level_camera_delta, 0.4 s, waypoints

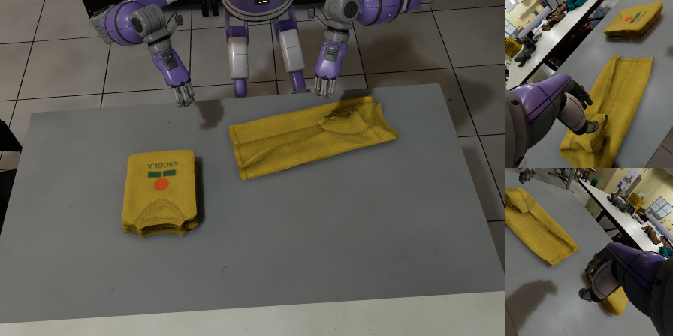R -252 1074 1000, 0 100 -1, 52 -1 -86, 35, tips 15 22 124, 21 72 125, 4 72 125, -13 72 122. L 138 1084 1022, 3 100 9, 32 -9 94, 35, tips 15 -22 124, 21 -72 125, 4 -72 125, -12 -72 121. Base. Camera 1237, -5 82 57, 100 6 0

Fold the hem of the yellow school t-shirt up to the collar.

R501500499500500500499t500500500i500500500m500500500r500500500 L501501499500500500499t500499500i500500500m500501500r500501500 B492490491
